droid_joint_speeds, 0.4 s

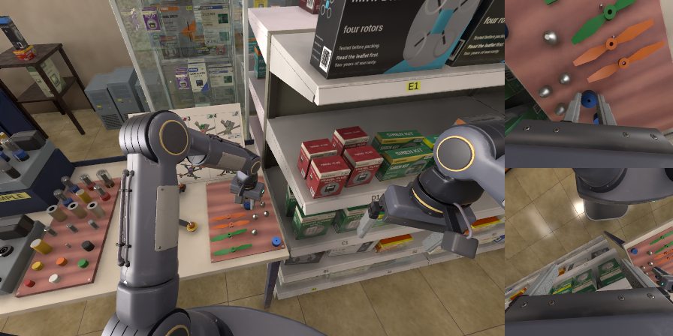R joints -18 -7 3 108 -18 87 23, 307 -205 305, 0 0 -100, 0 100 0, 110. L joints -6 48 2 92 -30 46 22, 509 142 19, 0 0 -100, 14 99 0, 26. Torso joints 542. Base. Camera 51 18 701, 68 16 -72, 23 -97 0

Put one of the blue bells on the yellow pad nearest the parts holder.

[0.00, 0.00, 0.00, 0.00, 0.00, 0.00, 0.00, 0.00, 0.05, -0.31, 0.04, 0.16, 0.04, 0.13, -0.13, 1.00, 0.000, 0.000, 0.000, 0.000]
